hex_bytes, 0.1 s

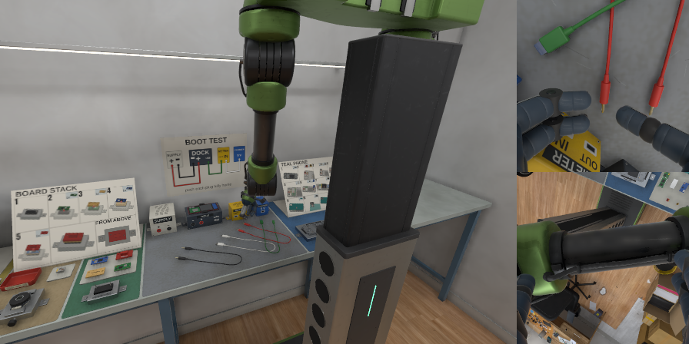R 549 -38 953, -27 91 -32, 61 42 67, 126, tips 0 -75 146, 12 74 147, -12 74 147. L -36 627 1024, -3 100 3, -44 1 -90, 21, tips 0 20 130, 12 -18 131, -12 -18 131. Base. Camera 1525, 1 35 94, 100 -2 0

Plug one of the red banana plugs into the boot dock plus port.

7F87FA8018008008000008008008008008008008008008008038047FD800800800D5C800800800800800800800800800800800800
